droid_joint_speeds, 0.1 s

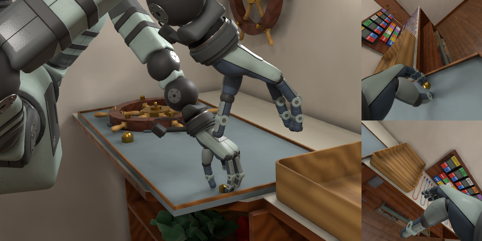R joints 171 65 45 96 83 -19 -68, 441 -411 240, 0 1 -100, 100 7 0, 81, tips 13 -10 103, 18 89 104, 3 90 105, -11 90 102. L joints 142 -12 37 107 6 2 -15, 454 -97 26, 0 0 -100, -71 71 0, 27, tips 13 -20 104, 20 -59 106, 6 -59 106, -9 -34 55. Torso joints 628. Base. Camera 267 -1051 438, 11 96 -27, 99 -14 -7

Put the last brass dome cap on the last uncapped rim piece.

[-0.01, 0.00, 0.00, 0.00, 0.00, 0.00, 0.00, 0.00, 0.000, 0.000, 0.000, 0.000, 0.000, 0.000, 0.000, 0.000, 0.000, 0.000, 0.000, 0.000, -0.02, -0.02, 0.00, -0.06, 0.01, -0.04, 0.00, 0.72, 0.000, -0.024, 0.010, -0.008, 0.057, 0.004, 0.000, 0.039, 0.000, 0.000, 0.000, 0.000, 0.000, 0.000, 0.000, 0.00]
